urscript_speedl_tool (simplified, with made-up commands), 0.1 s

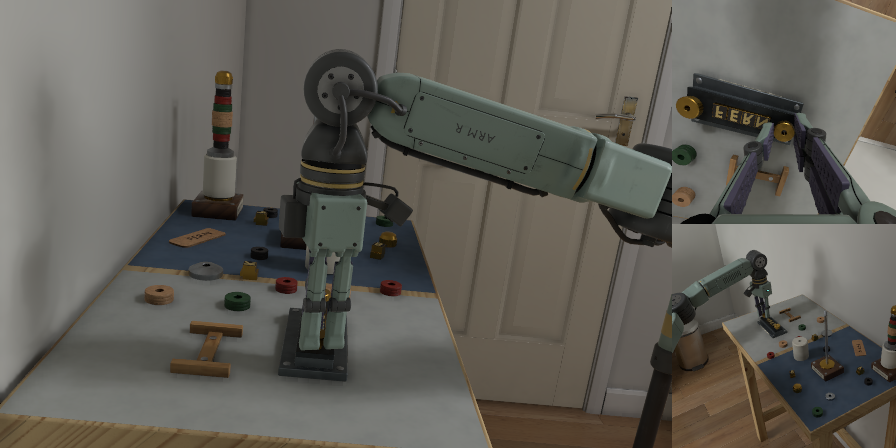R 10 305 655, 0 100 0, 26 0 -97, 25. Base. Camera 1219, 3 28 96, 100 -9 0

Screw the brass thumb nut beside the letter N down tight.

speedl(in_tool([0.000, 0.000, 0.000, 0.00, 0.00, 0.00]), a=5)
rq_move(174)
set_base([0.000, 0.000, 0.00])
